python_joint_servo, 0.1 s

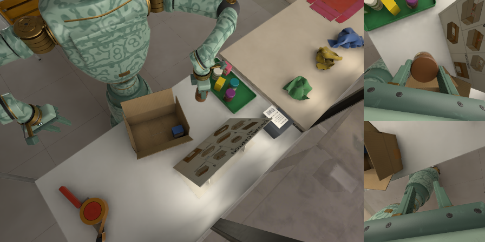R joints 91 83 -75 127 -108 105 12, 358 -317 1042, 1 26 -97, -1 -97 -26, 40. L joints 100 49 -88 110 -136 120 85, 474 250 1024, 7 12 -99, 92 -40 1, 54. Torso joints 324. Base. Camera 811 -87 1765, -32 23 -92, 50 86 5
right.servo_j([1.588, 1.457, -1.306, 2.222, -1.881, 1.828, 0.211])
right.gripper.move(0.040)
left.servo_j([1.739, 0.862, -1.531, 1.914, -2.365, 2.103, 1.487])
left.gripper.move(0.054)
torso.move(0.324)
base.move(0.000, 0.000, 0.000)

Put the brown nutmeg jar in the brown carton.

right.servo_j([1.588, 1.457, -1.306, 2.222, -1.879, 1.827, 0.211])
left.servo_j([1.741, 0.733, -1.502, 1.916, -2.372, 2.173, 1.655])
left.gripper.move(0.052)
